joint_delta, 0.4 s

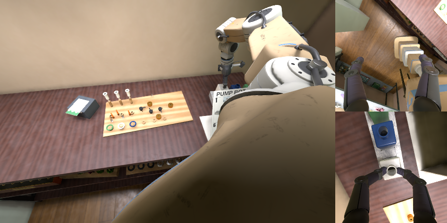R joints 94 72 -130 46 -71 14 -53, 206 -728 945, -21 -13 -97, -51 86 0, 18, tips 0 -17 146, 0 18 146. L joints 154 29 -132 97 -84 51 -131, 355 311 1280, 0 0 -100, 0 -100 0, 126, tips 0 75 146, 0 -74 147. Torso joints 609. Base. Head -48 53. Camera 65 -57 1469, 40 -44 -80, -74 -67 0

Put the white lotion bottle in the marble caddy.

R473493503493521513509485t500515494i500477490 B500500500
